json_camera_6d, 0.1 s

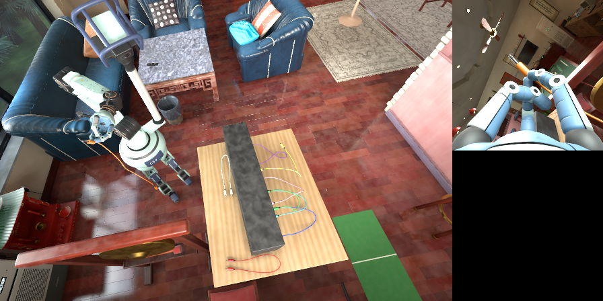R -525 -45 806, 7 76 -64, 10 63 77, 13, tips 0 28 102, 7 4 146, -7 5 146. Base. Camera 1254, -9 -51 -86
{"arm": {"position": [-0.525, -0.045, 0.806], "rotation": [-0.993, 0.116, 0.035, 0.101, 0.634, 0.766], "gripper": 0.013, "thumb": [0.000, 0.028, 0.102], "index": [0.007, 0.004, 0.146], "middle": [-0.007, 0.005, 0.146]}, "base": [0.000, 0.000, 0.000]}

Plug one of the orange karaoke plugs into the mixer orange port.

{"arm": {"position": [-0.524, -0.047, 0.806], "rotation": [-0.993, 0.115, 0.036, 0.101, 0.635, 0.766], "gripper": 0.018, "thumb": [0.000, 0.028, 0.102], "index": [-0.011, 0.003, 0.136], "middle": [0.011, 0.003, 0.136]}, "base": [-0.046, 0.030, -0.115]}
